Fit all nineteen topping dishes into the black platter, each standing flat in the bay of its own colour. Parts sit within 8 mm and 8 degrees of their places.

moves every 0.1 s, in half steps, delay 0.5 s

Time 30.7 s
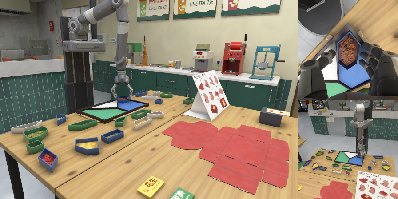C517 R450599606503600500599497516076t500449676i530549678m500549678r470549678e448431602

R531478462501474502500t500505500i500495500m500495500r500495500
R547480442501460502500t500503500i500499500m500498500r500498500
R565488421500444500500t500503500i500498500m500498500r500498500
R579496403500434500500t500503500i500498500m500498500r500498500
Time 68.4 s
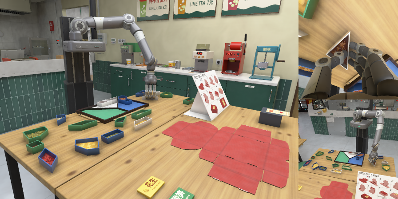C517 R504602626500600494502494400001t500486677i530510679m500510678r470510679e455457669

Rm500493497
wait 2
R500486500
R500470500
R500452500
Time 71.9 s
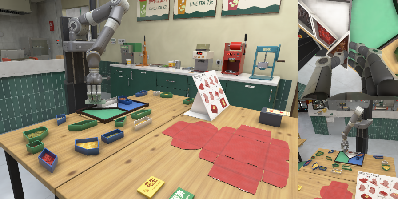C517 R411590556501600494515494401000t500488676i530509678m500510678r470509678e449438597

R501506502
R501510502
R500514500500498500500
R501518502
R504520505t500516493i500489496
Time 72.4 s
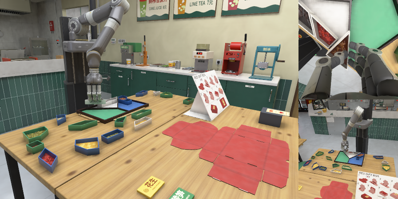C517 R411590556501600493515493401000t500488676i530509678m500510678r470509678e450439598

R504522505
R501520502
R499516498
R498512497
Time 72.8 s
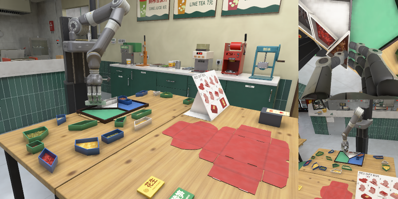C517 R411593556501600493516493401000t500488676i530509678m500510678r470509678e451442598

R498508497
R499506498
R500504500
hold
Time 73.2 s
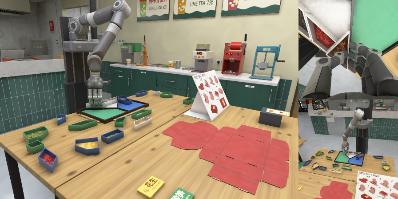C517 R412598557500600493516493401000t500488676i530509678m500509678r470509678e452447597

hold
Rt500508497i500495498m500497499r500495498
Rt500499500i500499500m500499500r500499500
Rt500498500i500501500m500502500r500502500
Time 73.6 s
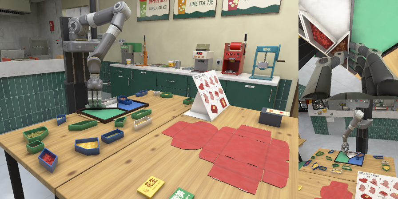C517 R411600556501600493516493401000t500488676i530509678m500509678r470509678e452449597

Rt500497500i500503500m500503500r500503500
Rt500497500i500504500m500504500r500504500
Rt500494500i500507500m500506500r500506500
Rm500504500
Rt500494500m500503500
Ri500501500
hold
Rt500498500
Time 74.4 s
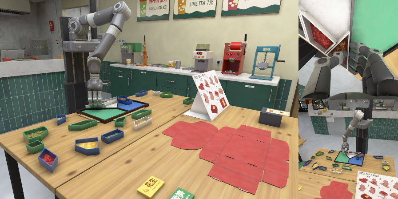C517 R411600556501600493516493401007t500484676i530513678m500514678r470514679e452449597

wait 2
R500494500e495492496
R500486500t500501500e493482498
R500474500t500502500e493470500
R500466500500502500500t500501500i500502500m500502500r500502500
R506470495500508500500
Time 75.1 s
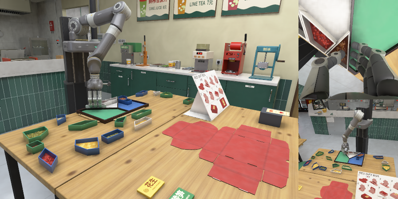C517 R411600556501600493516493401015t500479676i530517678m500517678r470517679e452449597

R516476488500514500500
R529480478501526502500e476458485
R540480470501536502500e466452475
R545484466500542500500e472466476
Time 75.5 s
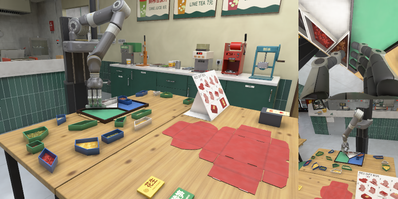C517 R412596556501600493516493401014t500479676i530517678m500517678r470517679e451443597

R546492465500542500500e482482483
R548500467500542500500
R548500467500544500500
R551500464500548500500
